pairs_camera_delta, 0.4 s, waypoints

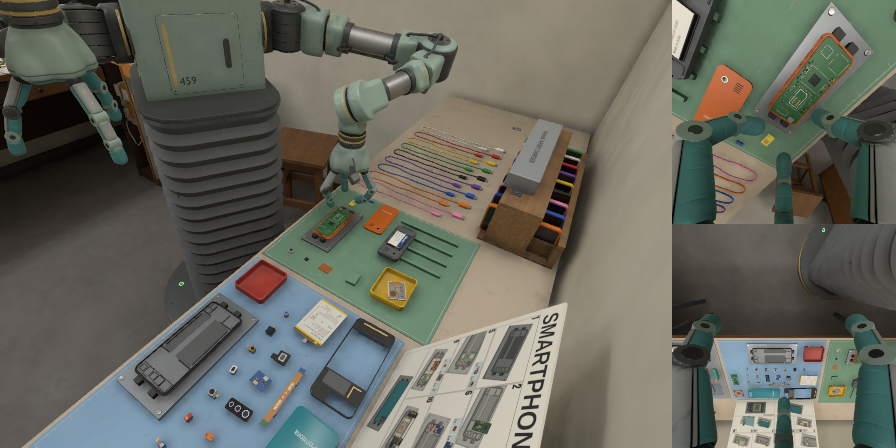R -368 -128 529, -6 76 65, 89 -25 37, 142, tips 0 -82 147, 71 41 147, -71 41 147. L 24 -64 884, -6 75 65, -83 33 -46, 53, tips 0 42 144, 27 -15 134, -25 -15 134. Base. Camera 584, 6 -76 -65

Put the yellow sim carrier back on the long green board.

R: position x=+0 y=+0 z=+0 | L: position x=+6 y=-8 z=+11 rotation rx=-0.5 ry=+6.3 rz=+5.5 grip=-23 thumb thumb_x=+0 thumb_y=-16 thumb_z=-12 index index_x=-8 index_y=+5 index_z=-2 middle middle_x=+8 middle_y=+5 middle_z=-1 | base forward=+0 left=+0 turn_left=+0.0
